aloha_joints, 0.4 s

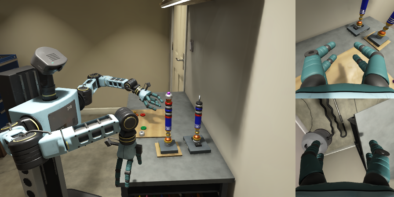R joints 108 35 -96 81 -76 96 136, 529 -173 108, 0 0 -100, 0 100 0, 112, tips 19 -66 131, 19 66 131, -19 66 131, -19 -66 131. L joints 85 113 -81 129 -94 30 -82, 482 398 142, 87 -19 -46, -22 -98 -1, 42, tips 19 29 131, 19 -29 131, -19 -29 131, -19 30 131. Torso joints 489. Base. Camera 810 -774 658, -30 88 -36, 95 31 -2
[1.480, 1.971, -1.406, 2.259, -1.633, 0.520, -1.423, 0.38, 0.019, 0.029, 0.131, 0.019, -0.029, 0.131, -0.019, -0.029, 0.131, -0.019, 0.030, 0.131, 1.887, 0.616, -1.681, 1.420, -1.326, 1.683, 2.374, 1.00, 0.019, -0.066, 0.131, 0.019, 0.066, 0.131, -0.019, 0.066, 0.131, -0.019, -0.066, 0.131, 0.489, 0.000, 0.000, 0.000]

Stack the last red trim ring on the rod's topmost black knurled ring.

[1.595, 2.337, -1.685, 2.317, -1.273, 0.435, -2.002, 0.38, 0.019, 0.029, 0.131, 0.019, -0.029, 0.131, -0.019, -0.029, 0.131, -0.019, 0.029, 0.131, 1.886, 0.616, -1.681, 1.420, -1.327, 1.682, 2.374, 1.00, 0.019, -0.066, 0.131, 0.019, 0.066, 0.131, -0.019, 0.066, 0.131, -0.019, -0.066, 0.131, 0.489, 0.000, 0.000, 0.000]
